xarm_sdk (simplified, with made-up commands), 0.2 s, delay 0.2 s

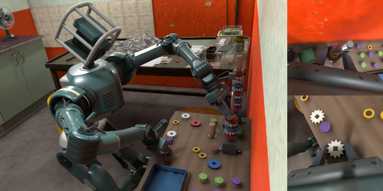R 367 -64 18, 17 55 -81, 95 -32 -2, 50. L 639 8 191, 57 -17 -81, -28 -96 1, 42. Base. Camera 675 -863 741, -38 80 -46, 92 37 -12
right.set_servo_cartesian([367.4, -64.1, 18.0, -178.8, -35.4, 70.6])
right.set_gripper_position(384)
left.set_servo_cartesian([638.7, 8.4, 190.8, 179.6, -36.4, -15.8])
left.set_gripper_position(322)
base.move(0.0, 0.0, 0.0)

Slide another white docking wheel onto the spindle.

right.set_servo_cartesian([374.5, -61.4, 53.5, -178.7, -35.4, 69.1])
right.set_gripper_position(347)
left.set_servo_cartesian([598.0, 22.7, 191.3, 179.6, -36.3, -16.8])
base.move(-0.1, -0.1, 0.0)
